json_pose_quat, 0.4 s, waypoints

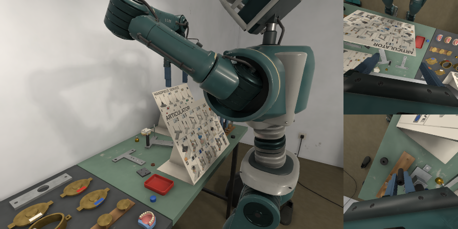R 275 -373 69, -1 0 -100, 70 71 -1, 18. L 335 61 392, -1 0 -100, 0 100 0, 110. Base. Camera -85 700 510, 54 -78 -32, -82 -57 -1
{"right": {"position": [0.275, -0.373, 0.069], "rotation": [0.003, -0.379, -0.925, 0.004], "gripper": 0.018}, "left": {"position": [0.335, 0.061, 0.392], "rotation": [0.004, 0.001, -1.000, 0.000], "gripper": 0.110}, "base": [0.000, 0.000, 0.000]}

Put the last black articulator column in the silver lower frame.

{"right": {"position": [0.275, -0.373, 0.073], "rotation": [0.003, -0.380, -0.925, 0.004], "gripper": 0.017}}
